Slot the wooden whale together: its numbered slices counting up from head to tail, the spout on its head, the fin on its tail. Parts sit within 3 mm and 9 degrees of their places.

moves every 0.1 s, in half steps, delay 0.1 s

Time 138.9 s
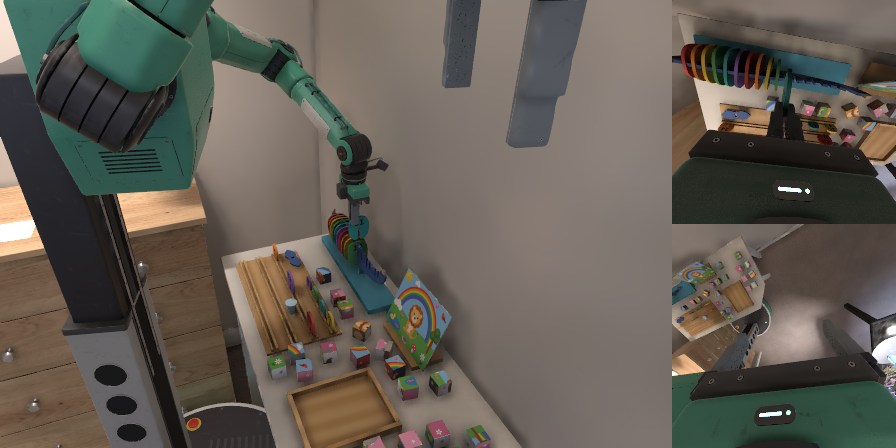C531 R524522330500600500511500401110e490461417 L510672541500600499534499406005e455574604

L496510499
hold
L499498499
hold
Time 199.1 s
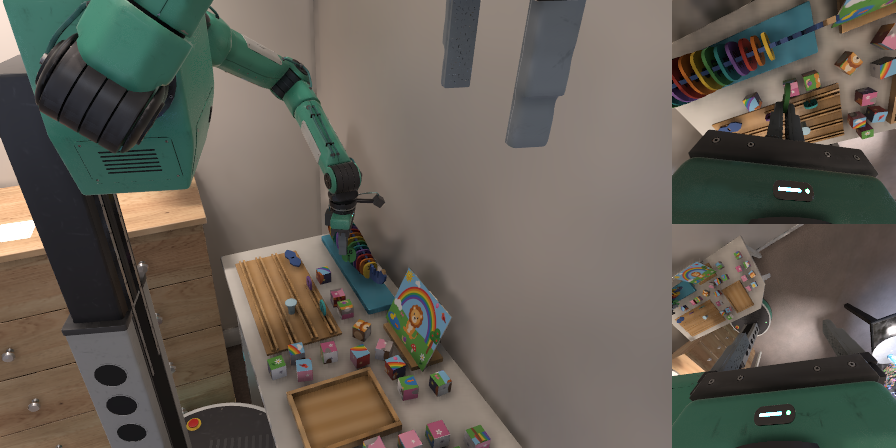C531 R524522330500600500511500401110e490461417 L503680518500600499487499401005e464584594

L544490501500462500500
L544496501500462500500
L542500502500464500500
L534508503500466500500
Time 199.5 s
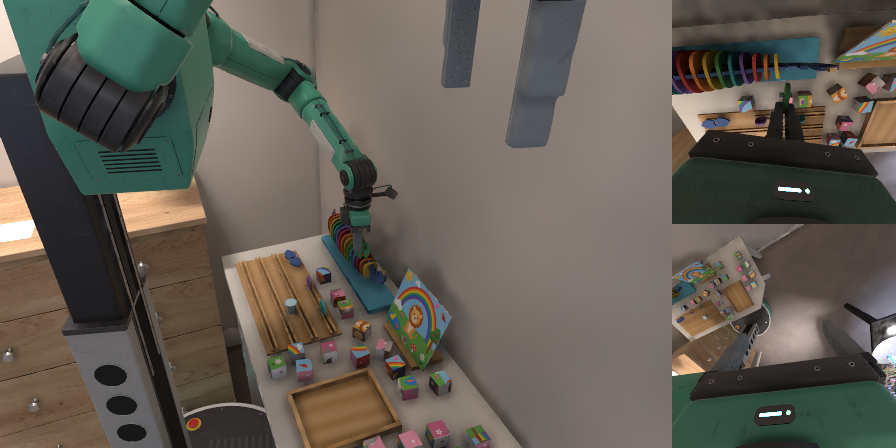C531 R524522330500600500511500401110e490461417 L513678519500600499514499401005e467585591

L524516501501472499500
L513522501501480499500
L504524499
L499518499
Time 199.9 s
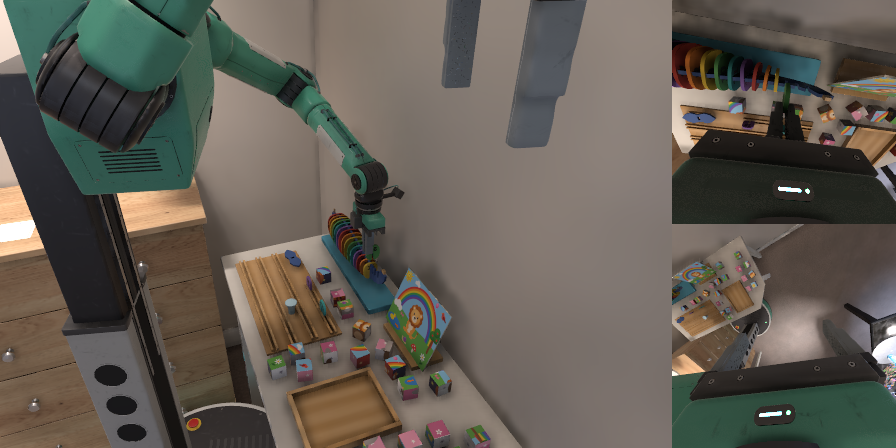C531 R524522330500600500511500401110e490461417 L519681519500600500534500406005e468588588

L497508500
hold
hold
hold
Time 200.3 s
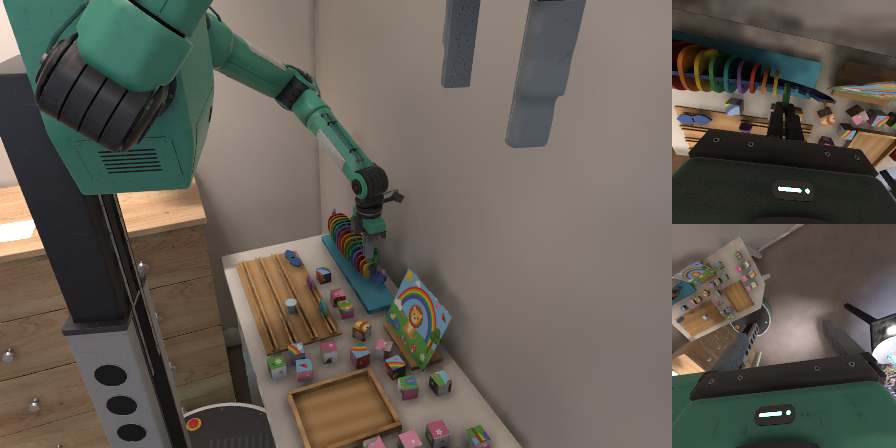C531 R524522330500600500511500401110e490461417 L519684519500600499535499406005e468589587

L499512499
L499524499e507508490
L497534497e507512484
L499536499e504514484
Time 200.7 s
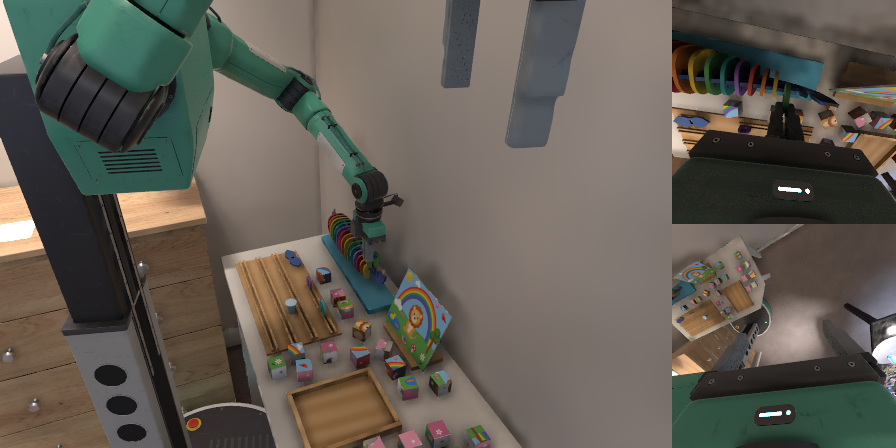C531 R524522330500600500511500401110e490461417 L519688519500600499535499406005e468590586

L496532499
L496522499
L499512501
L499508501
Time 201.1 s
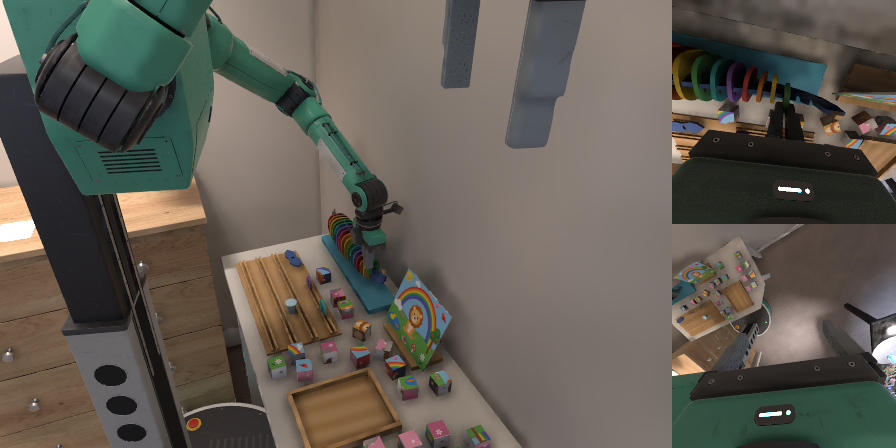C531 R524522330500600500511500401110e490461417 L519693519500600500535499406005e469592584

L500508500
L499506499
L499504499
hold
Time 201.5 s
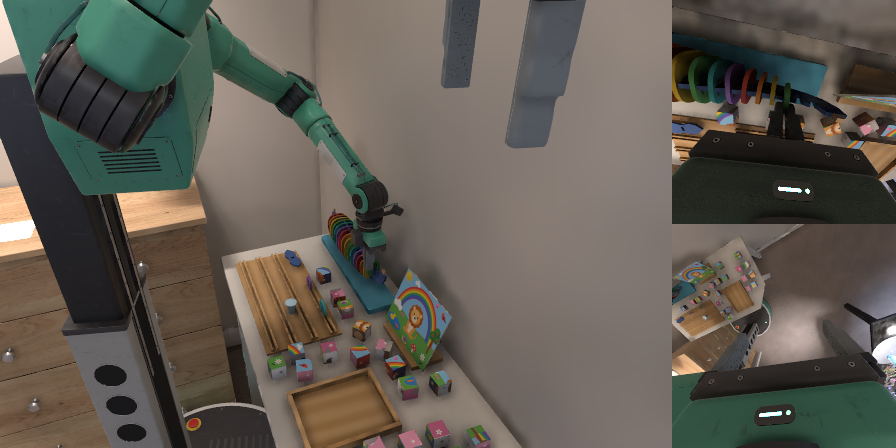C531 R524522330500600500511500401110e490461417 L519694519500600500535500406005e469593583

hold
hold
L499506499
L497514500
L497520500
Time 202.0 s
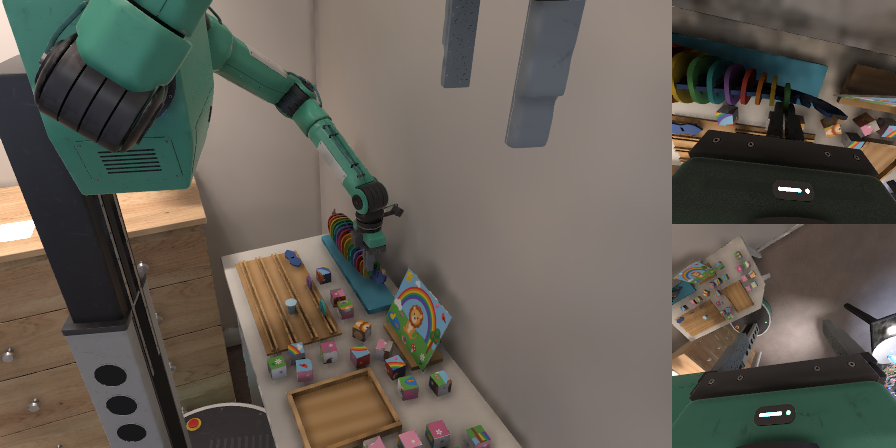C531 R524522330500600500511500401110e490461417 L519695519500600500535500406005e469593583

L497520500
L497518500
L497512500
hold
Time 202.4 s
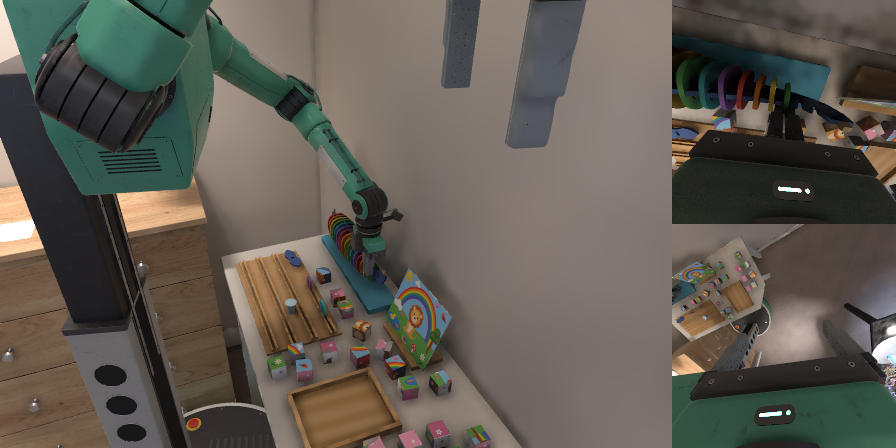C531 R524522330500600500511500401110e490461417 L519698519500600500535499406005e468595582

hold
hold
L499502499499500501510
L499502499499500501507
L499502499500500500500
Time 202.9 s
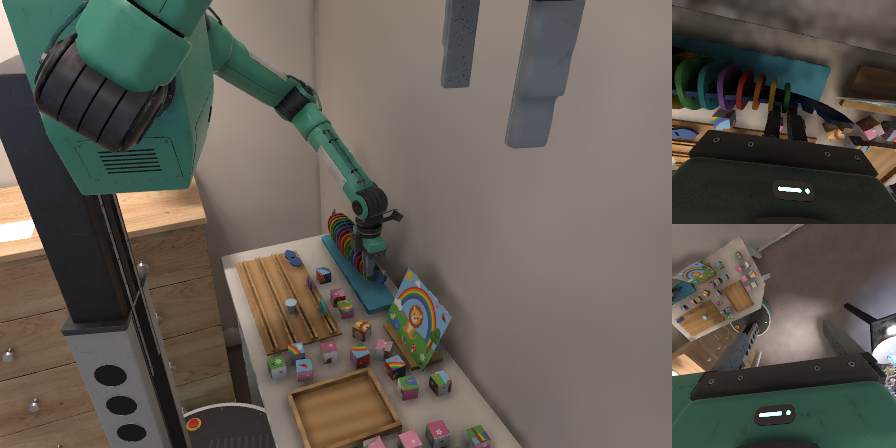C531 R524522330500600500511500401110e490461417 L519699519500600499535499406015e468595582

hold
L496494499
L496484499
L499472499
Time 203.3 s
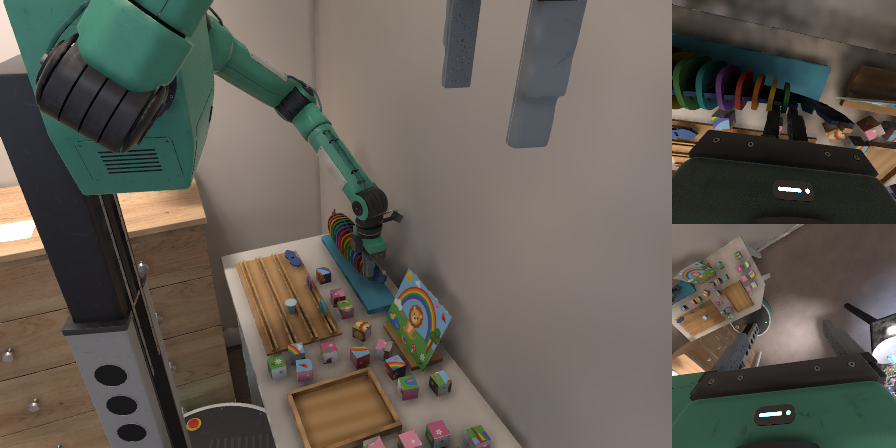C531 R524522330500600500511500401110e490461417 L519698519500600499535499406012e468595582

L499456499500504500500
L496448499500508500500
L487456493500520500500e507474515
L474472489500532500500
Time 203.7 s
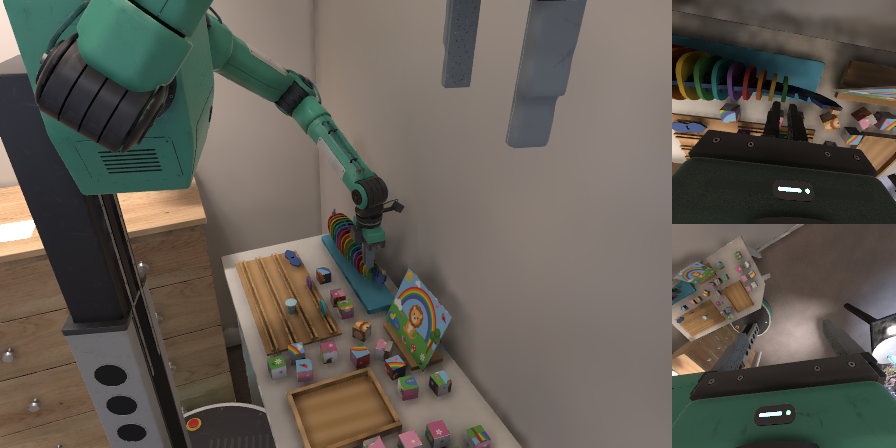C531 R524522330500600500511500401110e490461417 L519690518500600499531499405012e468592585

L467484485500538500500
L465492485500538500503
L466498483500538500500
L465500485500538500503
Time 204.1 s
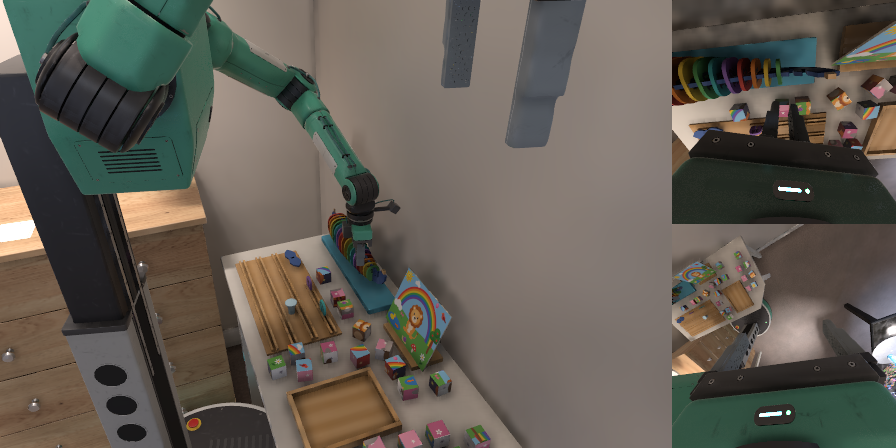C531 R524522330500600500511500401110e490461417 L512687515500600499504499400015e469589587

L463502483500538500500
L465504485500536500500e508496497
L466506483500538500500
L467506485500538500505
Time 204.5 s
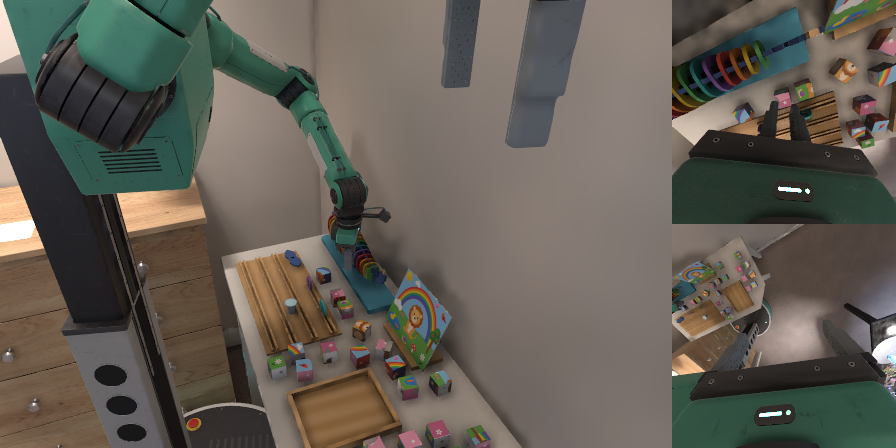C531 R524522330500600500511500401110e490461417 L504688512501600499473499404017e469588587

L463508483500538500500
L465510485500538500500
L465512485500538500500
L467512485500538500504
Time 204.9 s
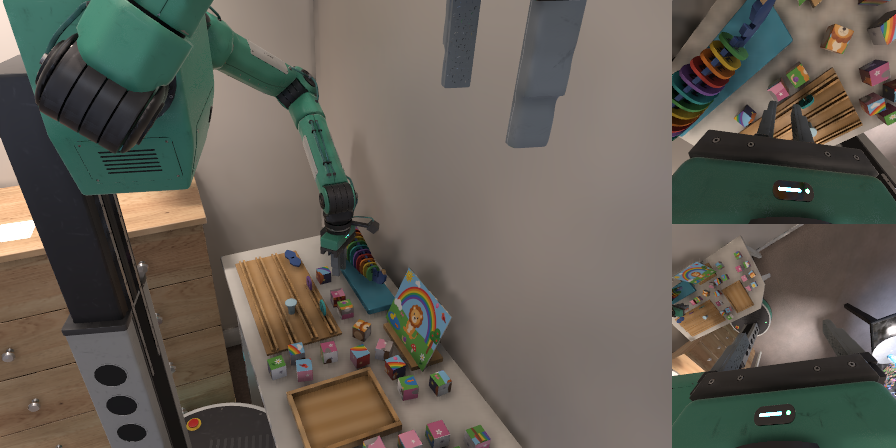C531 R524522330500600500511500401110e490461417 L498690509500600499451500413022e470589586

L467514485500538500500e513502487
L469518486500538500500e514502486
L472520486500538500500e513504484
L473522488500538500500e513506484
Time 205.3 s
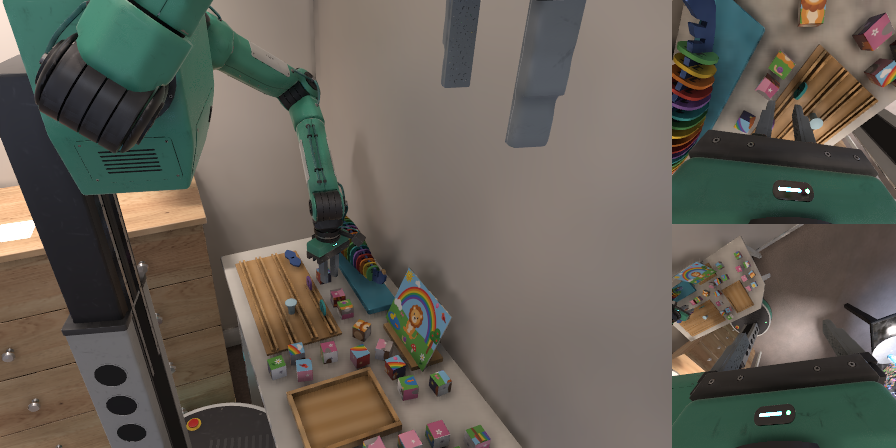C531 R524522330500600500511500401110e490461417 L492694506500600499429500430026e472589584

L476526490500538500500
L480528492500536500500
L484528493500534500500
L487526496500530500500
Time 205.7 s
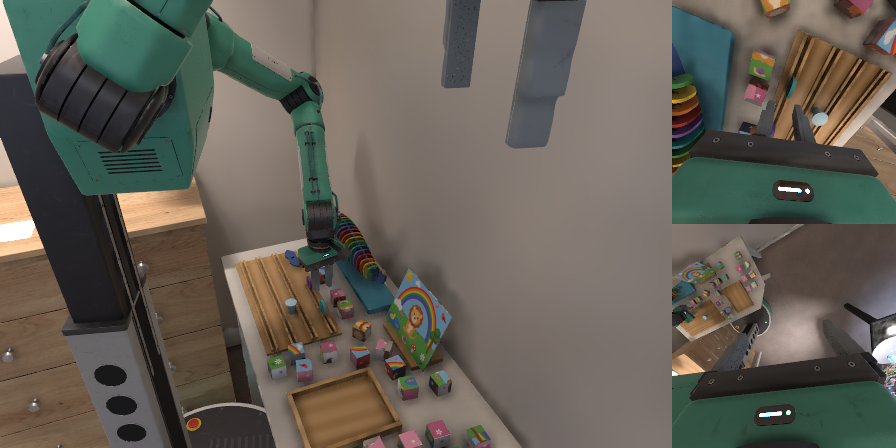C531 R524522330500600500511500401110e490461417 L487699504500600499412500452026e474591581

L493522499500520500500
L499516499500512500500
L499508499
L497502500
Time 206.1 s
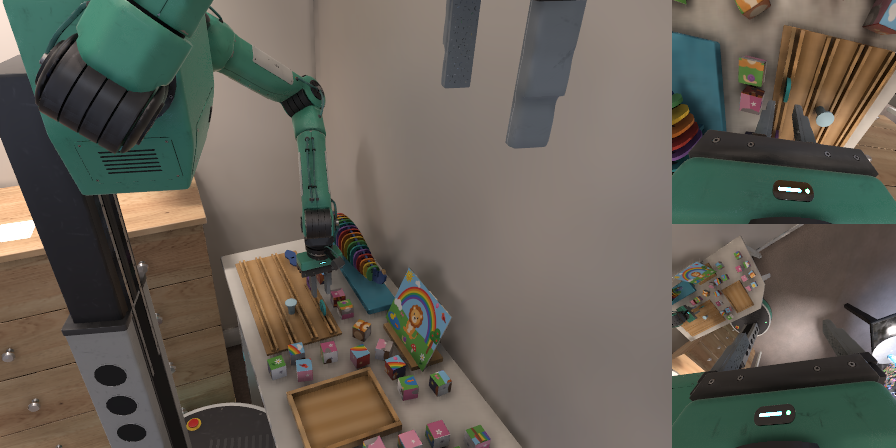C531 R524522330500600500511500401110e490461417 L487704503500600499407500464026e475593578

hold
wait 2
L497506500
L499516499
L497526497
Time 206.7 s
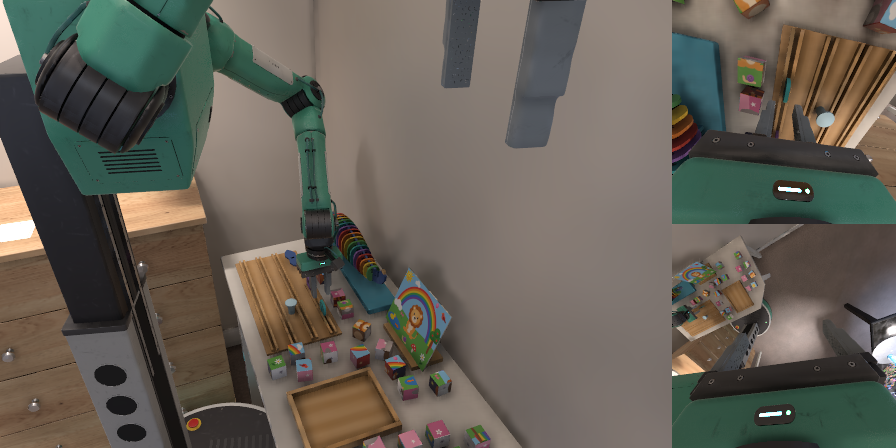C531 R524522330500600500511500401110e490461417 L486704503500600499407500464026e475593578

L497528497
L499524499
L499518499
hold
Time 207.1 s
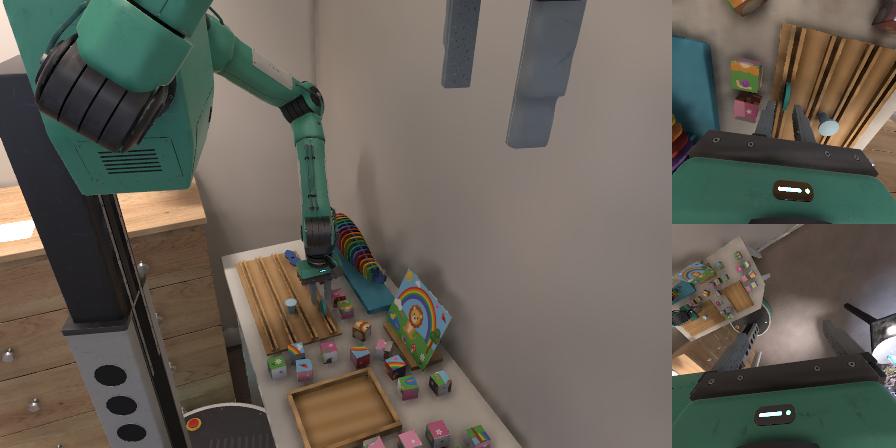C531 R524522330500600500511500401110e490461417 L486710503500600499407500464026e474596575

L497502500
hold
L499498501500500500474
hold
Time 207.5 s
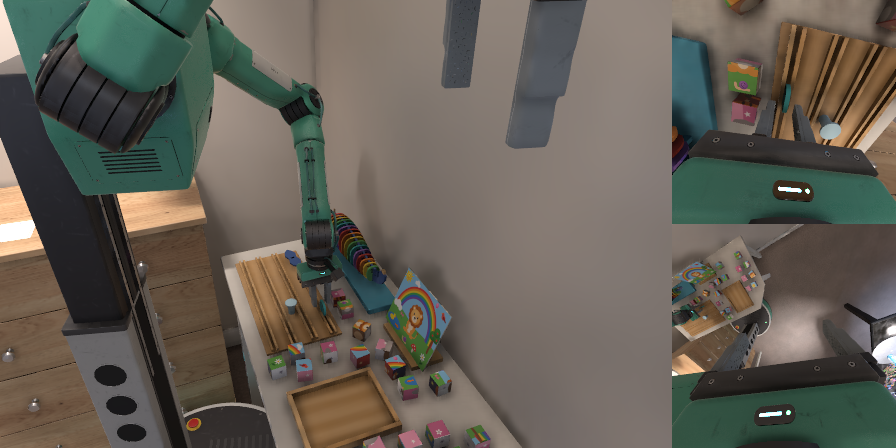C531 R524522330500600500511500401110e490461417 L486711503500600499407500464026e474597575

hold
hold
L499492499
L499480499e509488503
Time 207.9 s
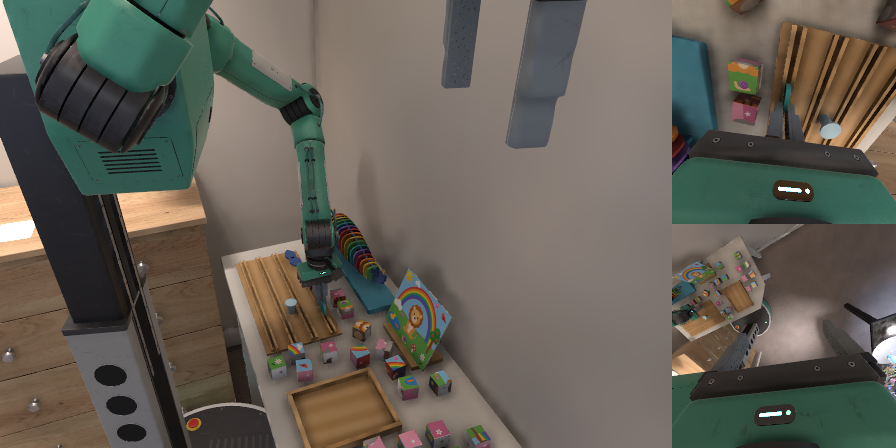C531 R524522330500600500511500401110e490461417 L486711503500600499407499464005e474597575

L499470499500494500500e507484510
L499466501500482500500e500486514
L501462501500472500500
L506458503500466500500
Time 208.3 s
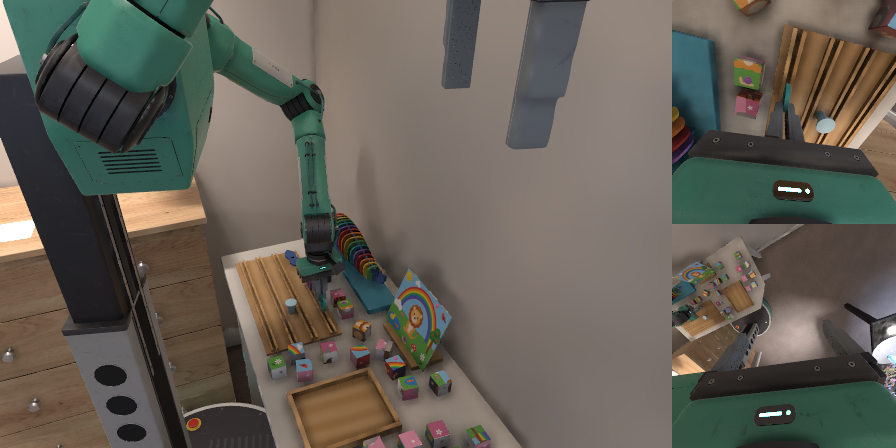C531 R524522330500600500511500401110e490461417 L486705503500600499410499456005e474594578

L509456503500464500500
L511456503500462500500
L514458506500462500500
L518460507500464500500
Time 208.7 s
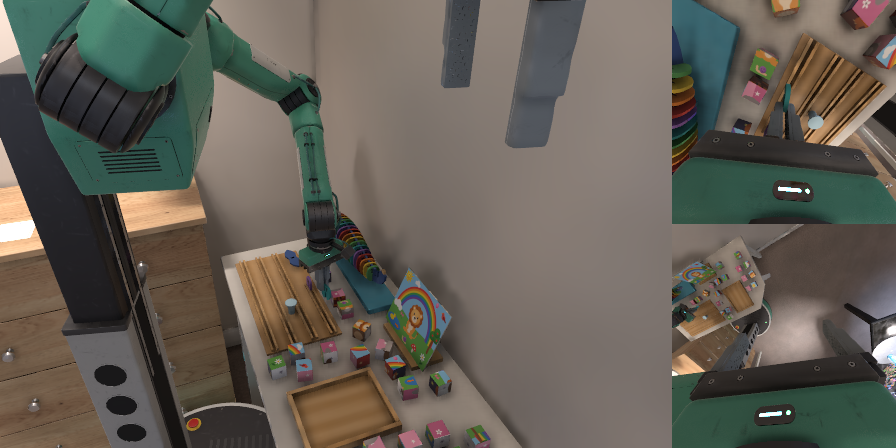C531 R524522330500600500511500401110e490461417 L489696504500600499425499434005e471592582

L521462507500464500500
L526462508500462500500
L527464510500462500500
L530468510501462499500e503488508
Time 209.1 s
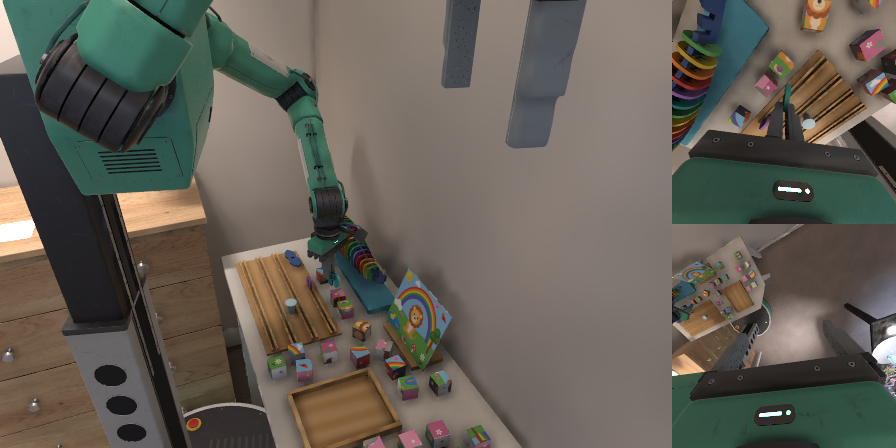C531 R524522330500600500511500401110e490461417 L493689505500600499442499418005e470590585

L531472511500464500500
L534472511500464500500
L533474512500462500500
L535476512501462499500
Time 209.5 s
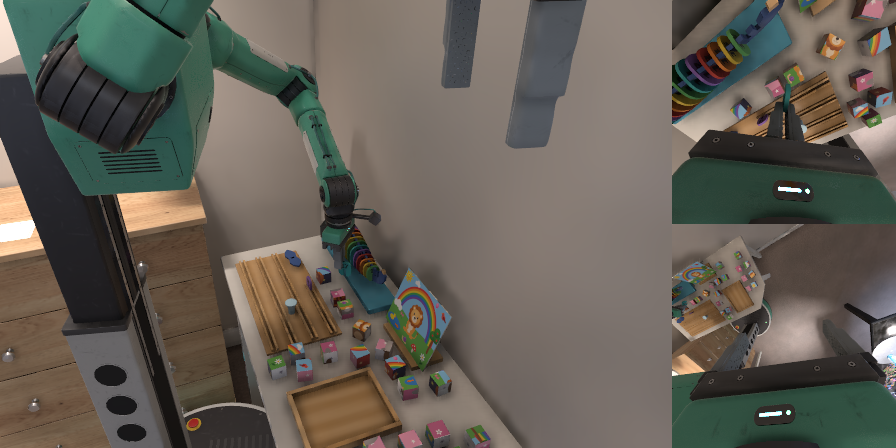C531 R524522330500600500511500401110e490461417 L500683508500600499467499406005e470588587

L535480512500464500500
L537482514500464500500
L538484512500462500500
L540488514501462499500
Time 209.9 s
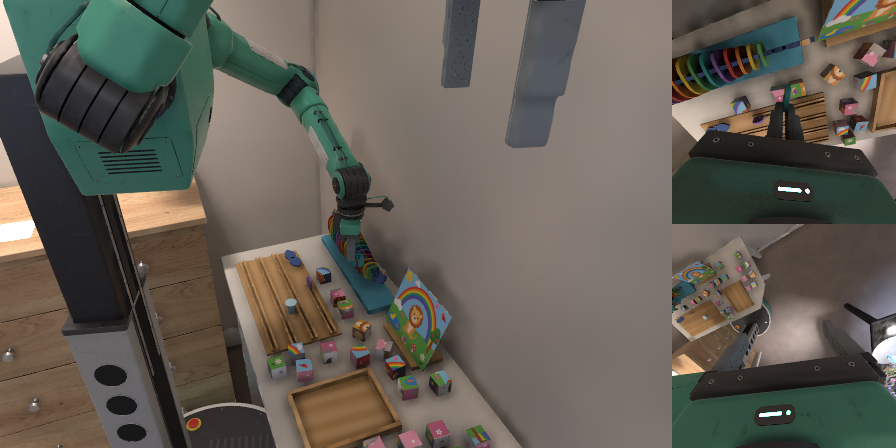C531 R524522330500600500511500401110e490461417 L509678511500600499497499400005e469587588

L540494514500464500500e510498493
L540500514500464500500e511498491
L535506512500466500500
L523514508501472499500
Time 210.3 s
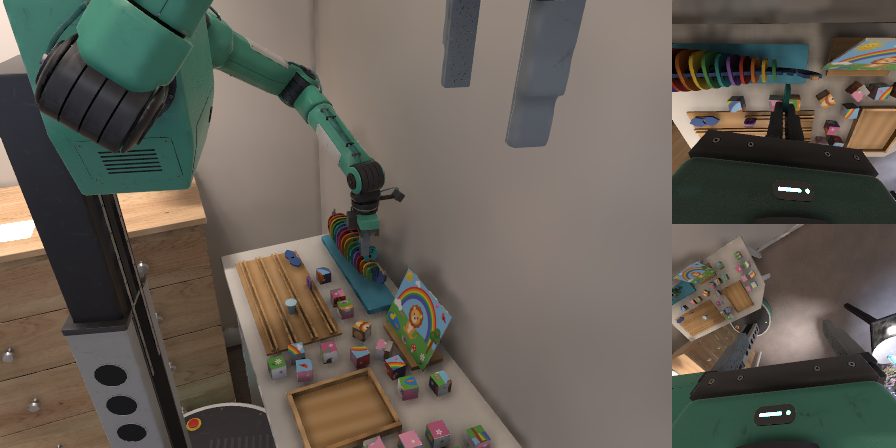C531 R524522330500600500511500401110e490461417 L517678513500600499520499402005e471587587

L511520503501480499500
L503524500
L500518500
L499508501
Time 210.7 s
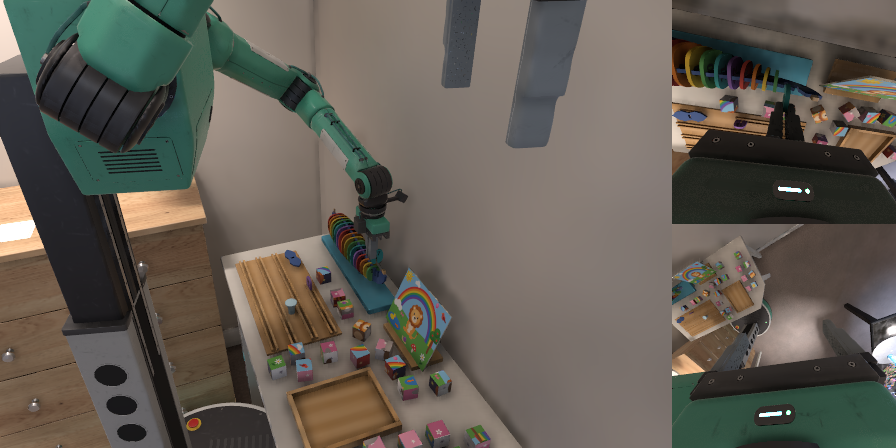C531 R524522330500600500511500401110e490461417 L521682514500600500535500406005e471590585

hold
hold
hold
L496506499
L496516499
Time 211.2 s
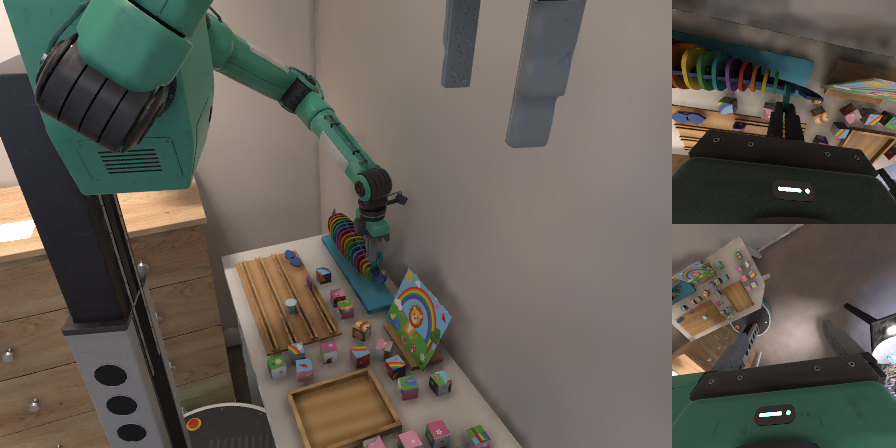C531 R524522330500600500511500401110e490461417 L521683515500600500535500406005e470590584

L497526497
L497532497
L497532497
L497526500
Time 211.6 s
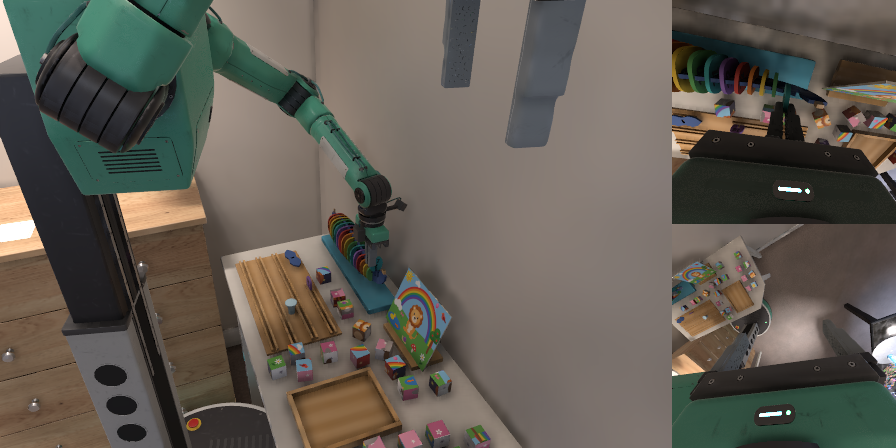C531 R524522330500600500511500401110e490461417 L520688514500600500535500406005e470593583

L497520500
L497514500
L499510501
hold
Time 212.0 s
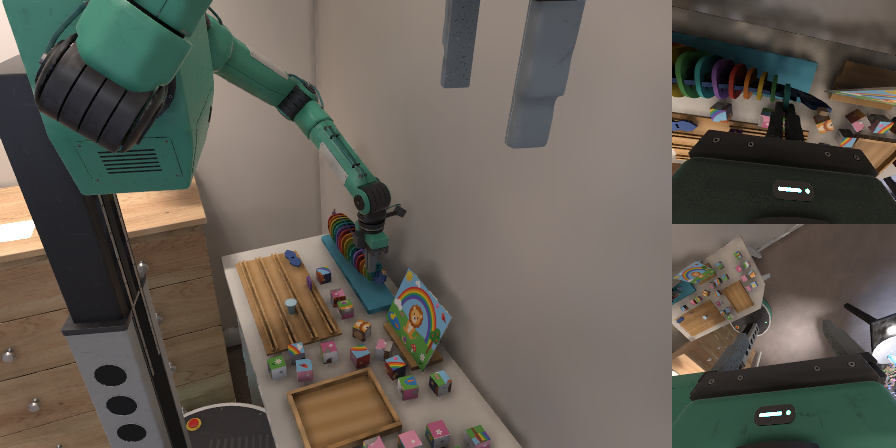C531 R524522330500600500511500401110e490461417 L520692514500600500535500406005e470595581

L499508499
hold
L497506497
hold
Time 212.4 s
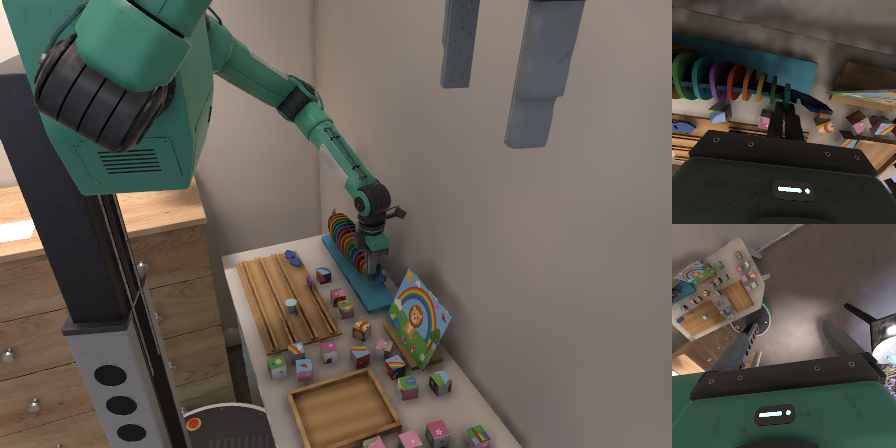C531 R524522330500600500511500401110e490461417 L520694514500600500535500406005e470595580

hold
hold
L497512500
L497522500
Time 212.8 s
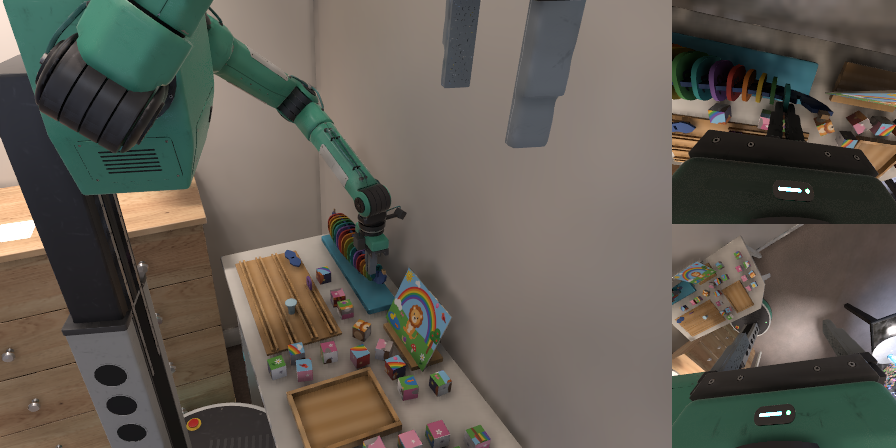C531 R524522330500600500511500401110e490461417 L521694514500600500535500406005e470596580

L497524500
L497518500
hold
hold
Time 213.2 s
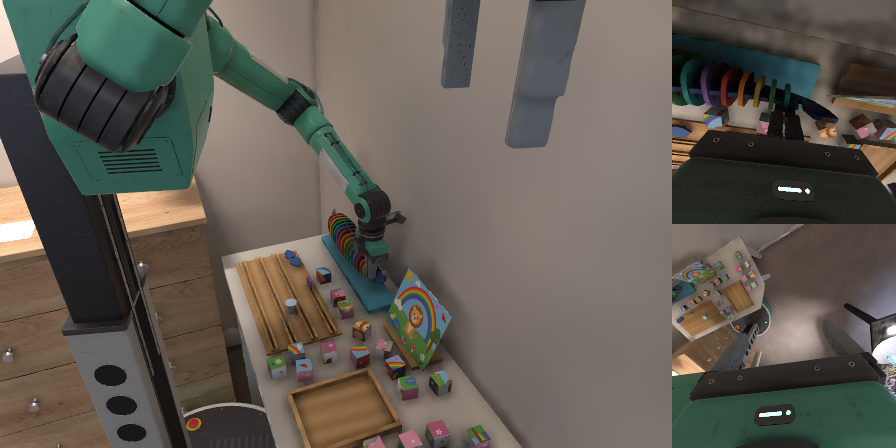C531 R524522330500600500511500401110e490461417 L521698514500600500535500406005e470597579

L497506500
L497508500e506500494
Le504500496
L497508500499500501500
hold
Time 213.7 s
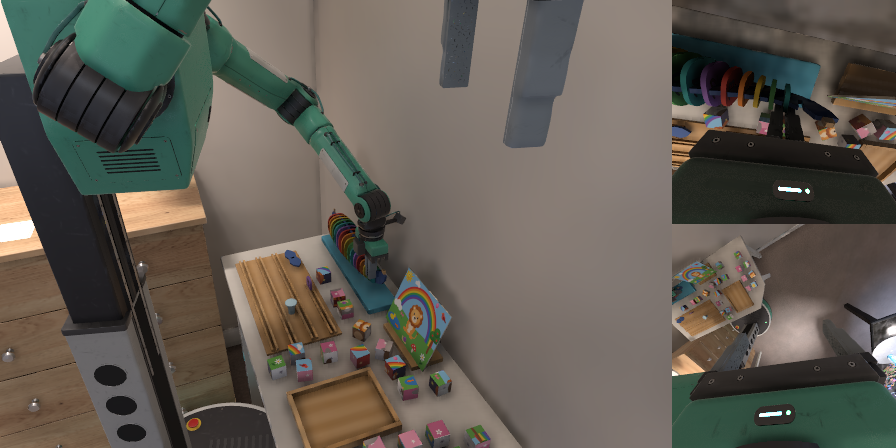C531 R524522330500600500511500401110e490461417 L521698514501600500535499406005e470597579

hold
L497504500
L496502499500500500510
L496500499500500500507
L499500499
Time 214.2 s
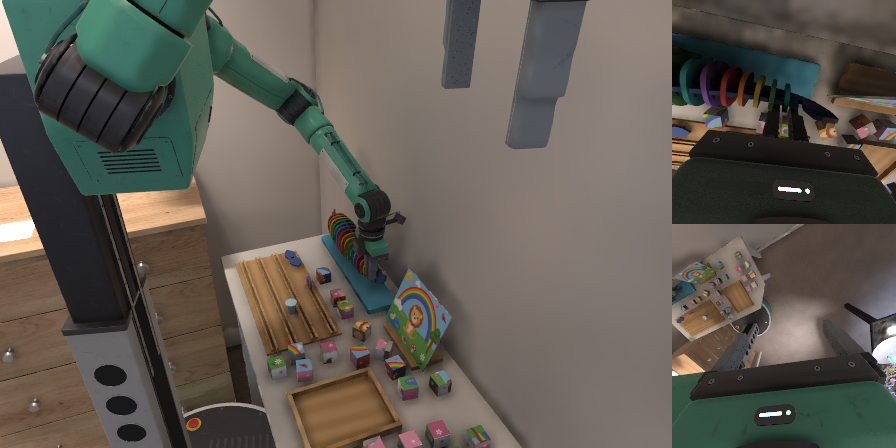C531 R524523330500600500511500401110e490461417 L520698514500600499535499406014e470597579

hold
L497496500
L496484499
L499470499
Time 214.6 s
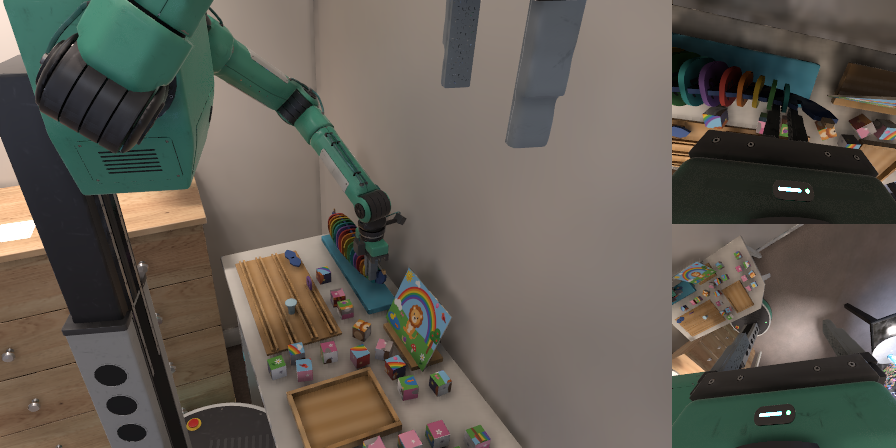C531 R524522330500600500511500401110e490461417 L520698514500600499535499406012e470597579

L499454499500502500500
L494444500500508500500
L483452506500518500500e502470524
L468470510500530500500
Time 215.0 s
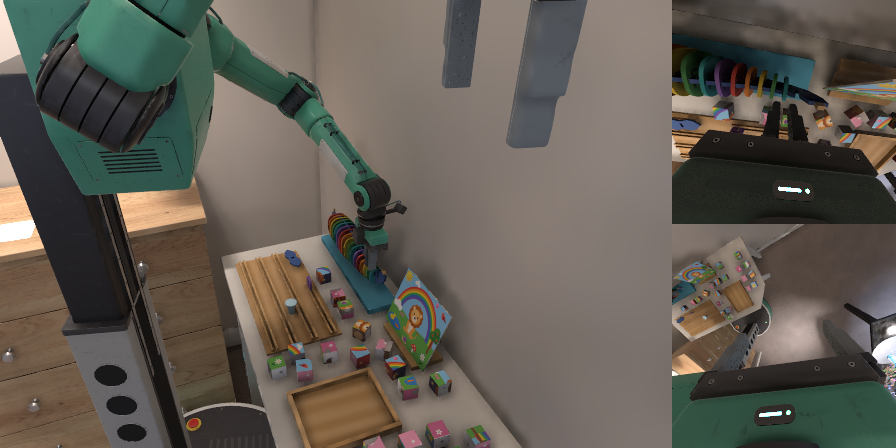C531 R524522330500600500511500401110e490461417 L520688514500600499531499405012e470593582

L458486515500536500500
L453494516500538500503
L452498515499538501500
L453500516500538500505
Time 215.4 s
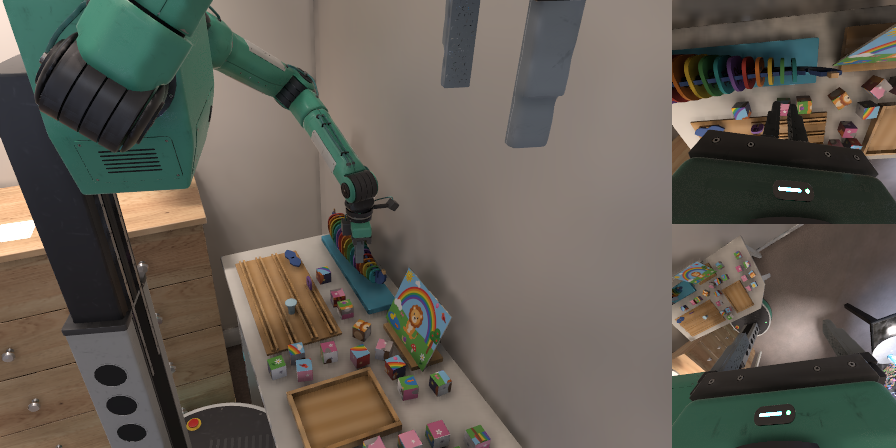C531 R524522330500600500511500401110e490461417 L511686517500600499506499400015e467589588

L453502516500540500500
L453504516500538500503
L453506513500538500500e492486517
L453508513500538500500e494486514
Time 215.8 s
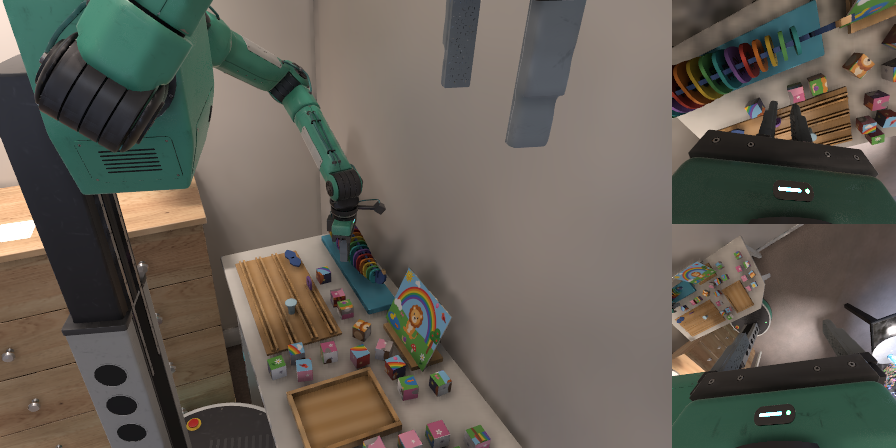C531 R524522330500600500511500401110e490461417 L502686521501600499478499402020e463586593

L455510515500538500500
L456510516500538500505
L455512515501538501500
L455514515500538500500
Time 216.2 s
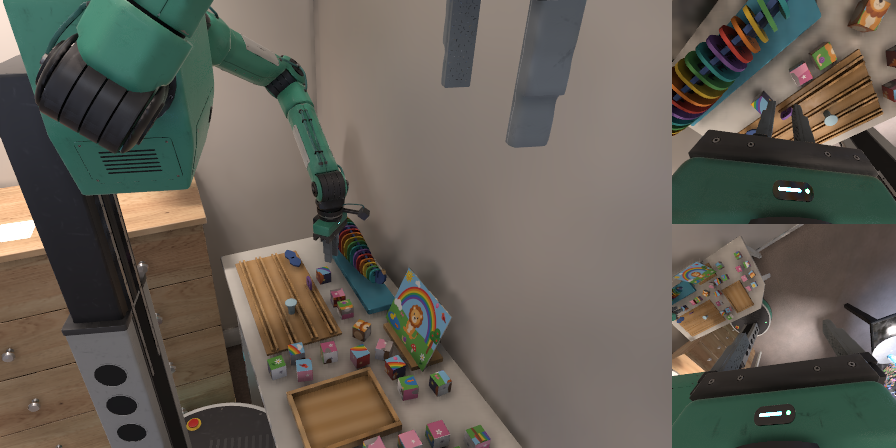C531 R524522330500600500511500401110e490461417 L493689524500600499451499413025e461584596

L456516513500538500500
L458520515500538500500
L459522513500538500500
L461524515500538500500
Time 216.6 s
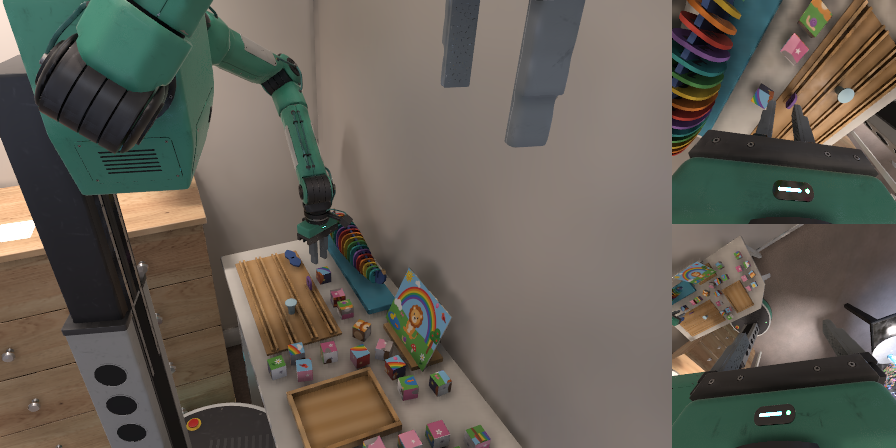C531 R524522330500600500511500401110e490461417 L483693527500600499427499432025e458583598

L463528512500538500500e504498499
L469532509500538500500
L477534506500536500500
L484532504500530500500
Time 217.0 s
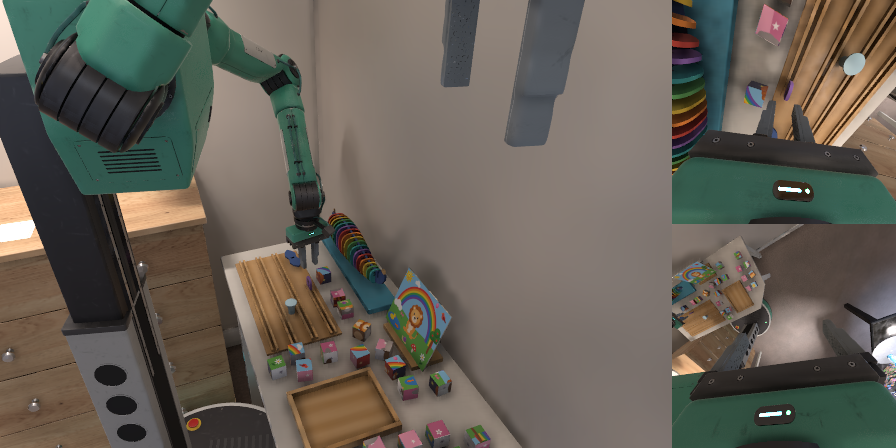C531 R524522330500600500511500401110e490461417 L477699529500600499412500452025e458583598

L492526503500520500500
L494518500500510500500
L496508499500504500500
hold
